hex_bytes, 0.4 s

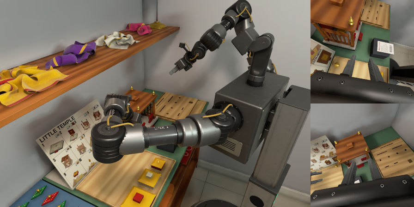R 104 452 1125, -57 71 41, 59 0 81, 34. L -99 641 897, 26 75 60, 91 1 -41, 36. Base. Camera 884, 0 51 86, 100 0 0

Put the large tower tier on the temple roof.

7FC7F8806800800800B107F58027F5800800800AD5800800957
